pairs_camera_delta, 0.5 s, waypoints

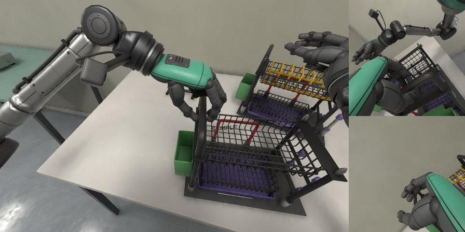R 293 -173 349, -48 -58 66, 86 -46 22, 25, tips 15 27 124, 23 67 125, 6 67 125, -10 40 66, -22 39 59. L 57 -2 304, 33 70 63, -93 14 34, 15, tips 16 -33 123, 23 -64 124, 6 -64 124, -10 -40 63, -21 -39 57. Base. Head 0 34. Camera 487, 0 -71 -71

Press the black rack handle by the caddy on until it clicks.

R: position x=+0 y=+0 z=+0 grip=-1 thumb thumb_x=+0 thumb_y=+0 thumb_z=+0 index index_x=+0 index_y=-1 index_z=+0 middle middle_x=+0 middle_y=+0 middle_z=+0 ring ring_x=+0 ring_y=+0 ring_z=+0 little little_x=+0 little_y=+0 little_z=+0 | L: position x=+0 y=-1 z=+0 rotation rx=-0.1 ry=+0.0 rz=-0.1 grip=+1 thumb thumb_x=-1 thumb_y=-1 thumb_z=+1 index index_x=+0 index_y=+3 index_z=+0 middle middle_x=+0 middle_y=+3 middle_z=+0 ring ring_x=+0 ring_y=+0 ring_z=+2 little little_x=+0 little_y=+1 little_z=+1 | base forward=+0 left=+0 turn_left=+0.0 | head pan=-0.1 tilt=+0.0
